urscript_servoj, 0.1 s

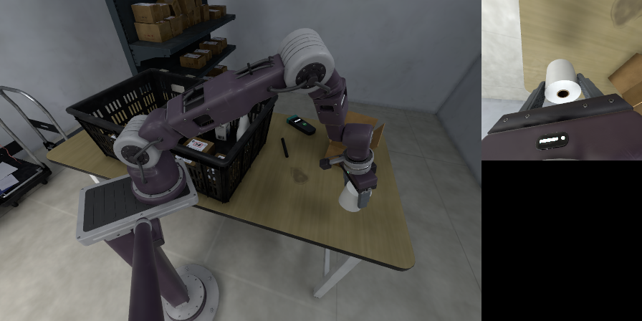R joints 27 58 17 92 -56 16 50, 645 -191 148, 34 -10 -94, 32 95 1, 72. Camera 146 -386 679, 31 64 -70, 90 -44 0
servoj([0.4688, 1.0162, 0.3001, 1.6107, -0.9709, 0.2851, 0.8757])
rq_move(89)

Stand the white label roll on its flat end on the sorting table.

servoj([0.4843, 1.1676, 0.2923, 1.4350, -0.9951, 0.3108, 0.8953])
rq_move(104)
